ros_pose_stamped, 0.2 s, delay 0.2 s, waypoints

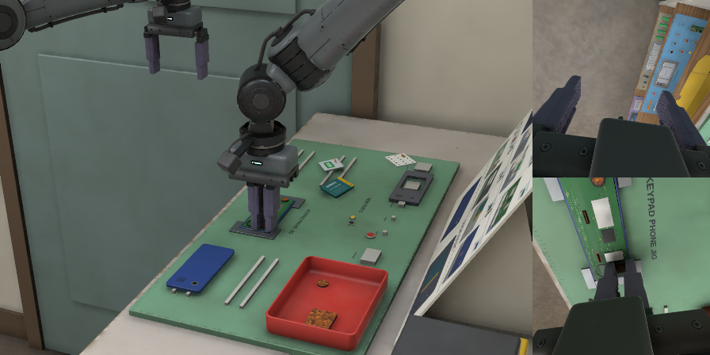R 113 -305 29, 0 0 -100, -1 -100 0, 12. L 463 16 126, 0 0 -100, 0 -100 0, 94. Base. Camera -965 -754 661, 83 34 -43, 37 -93 -2
right_pose: {position: {x: 0.1130, y: -0.3051, z: 0.0285}, orientation: {x: -1.000, y: 0.003, z: 0.001, w: 0.002}}
right_gripper: {position: 0.0120}
left_pose: {position: {x: 0.4629, y: 0.0164, z: 0.1262}, orientation: {x: 1.000, y: 0.000, z: 0.000, w: 0.000}}
left_gripper: {position: 0.0940}
base: {forward: 0.0000, left: 0.0000, turn_left: 0.000}

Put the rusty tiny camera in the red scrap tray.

right_pose: {position: {x: 0.1129, y: -0.3052, z: 0.0268}, orientation: {x: -1.000, y: 0.007, z: 0.002, w: 0.000}}
right_gripper: {position: 0.0060}
left_pose: {position: {x: 0.4630, y: 0.0167, z: 0.1264}, orientation: {x: 1.000, y: 0.000, z: 0.000, w: 0.000}}
base: {forward: -0.0004, left: -0.0004, turn_left: 0.000}
